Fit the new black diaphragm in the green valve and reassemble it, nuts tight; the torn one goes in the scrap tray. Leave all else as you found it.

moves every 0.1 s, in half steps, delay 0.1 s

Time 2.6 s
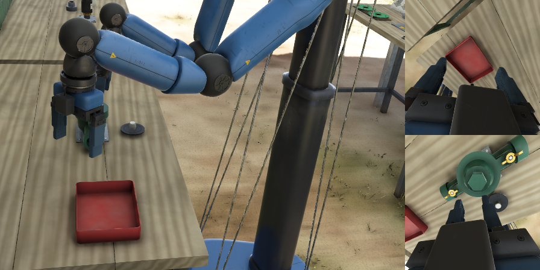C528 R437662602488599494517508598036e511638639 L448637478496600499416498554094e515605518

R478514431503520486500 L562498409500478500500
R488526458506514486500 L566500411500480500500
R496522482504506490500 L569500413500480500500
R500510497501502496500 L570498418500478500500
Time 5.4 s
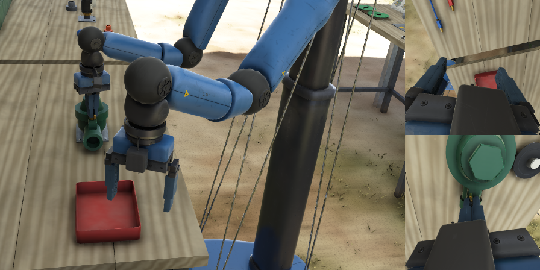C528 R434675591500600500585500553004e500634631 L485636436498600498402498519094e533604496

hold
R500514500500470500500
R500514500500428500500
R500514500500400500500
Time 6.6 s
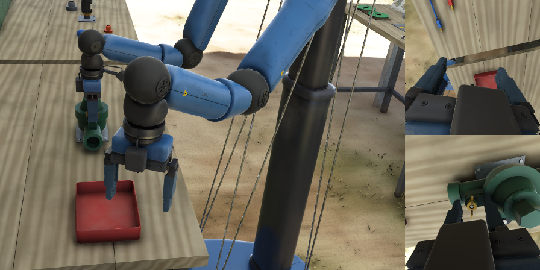C528 R433678591500600500479500598042e501635632 L484637436498600498402499519094e533605496

R463496475
R467496462500500500500
R490498448
R521500453
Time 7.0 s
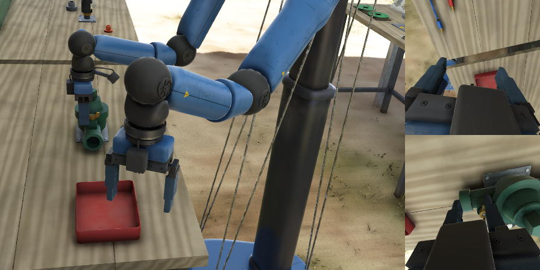C528 R428677585500600500479500598043e495631627 L485637436498600498402499519094e533605496

R549498473
R565498497
R565498517
R545498539
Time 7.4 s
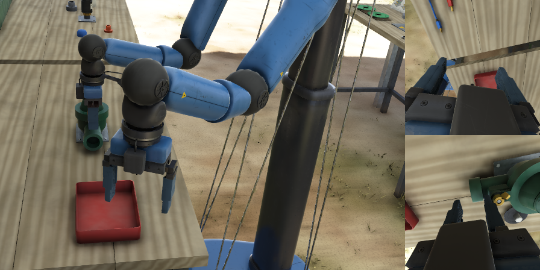C528 R438677580500600500478500598042e500633627 L484637436498600498402499519094e533605496

R510500558
R475500551
R449502526
R438500500
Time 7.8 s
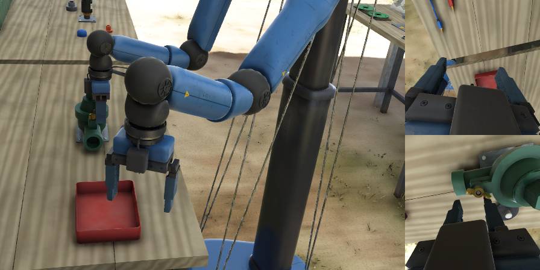C528 R439677590500600500478500598042e505636632 L485637436498600498402499519094e533604496

R436498482
R456498462
R493498445
R525498452
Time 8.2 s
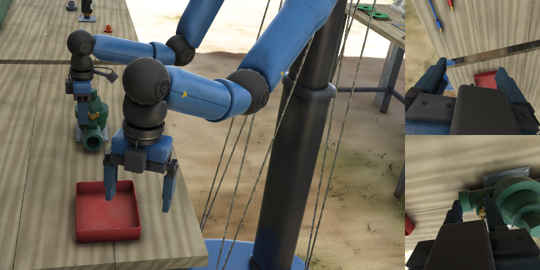C528 R428677586501600500479500598043e495631627 L484637436498600498402499519094e533605496

R552498476
R564500501
R564500518
R544500538
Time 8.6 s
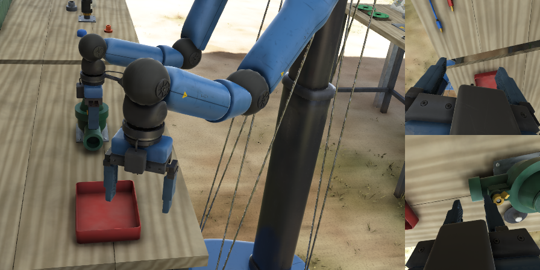C528 R438677581500600500478500598042e500633627 L484637436498600498402499519094e533605496

R510498555
R476500550
R449500526
R438500500
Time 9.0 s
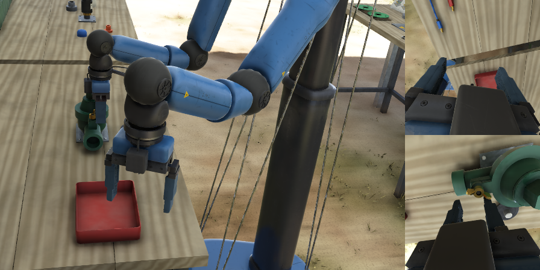C528 R439677590500600500478500598042e505636632 L485637436498600498402499519094e533604496

R436498482
R456498462
R490498445
R525498452
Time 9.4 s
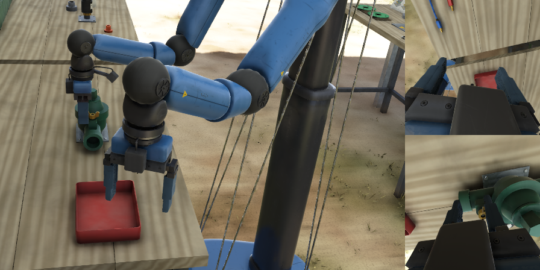C528 R428677585501600500479500598043e495631627 L484637436498600498402499519094e533605496

R552496476
R565498500
R564500518
R544500538
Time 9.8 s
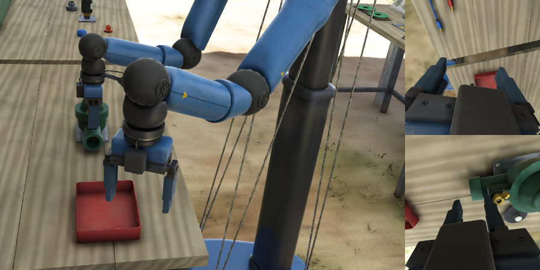C528 R436676580500600500478500598042e500633627 L484637436498600498402499519094e533605496

R510500558
R476500550
R451500524
R438500500
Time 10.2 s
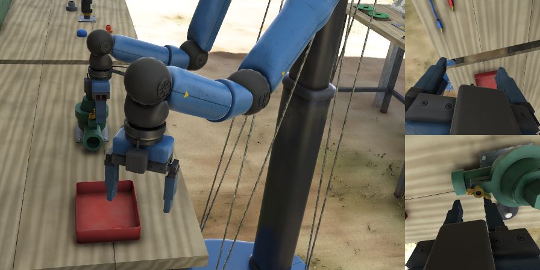C528 R439676590500600500478500598042e505636632 L485637436498600498402499519094e533605496

R436498482
R456498462
R490498445
R524498453
